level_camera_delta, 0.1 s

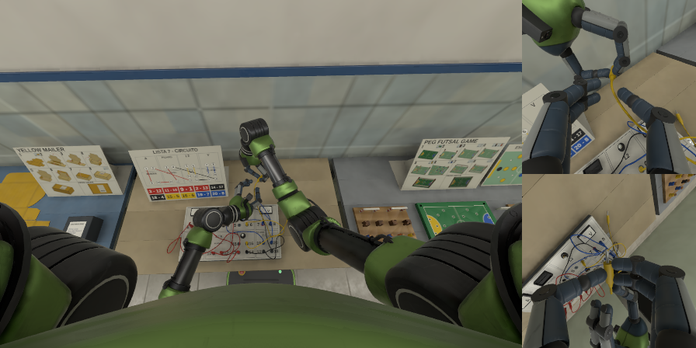R 1 737 367, 34 85 -40, 76 -50 -41, 6, tips 0 -11 127, 12 12 131, -12 12 131. L -33 724 325, 33 38 86, 78 40 -48, 23, tips 0 21 146, 12 -19 147, -12 -19 147. Base. Head 0 62. Camera 1024, 0 88 47, 100 0 0

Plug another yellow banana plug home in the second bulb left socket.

R500500500500500500494t500504498i500496498m500495497 L510506514502498498498t500498500i500502500m500502500 B500500500
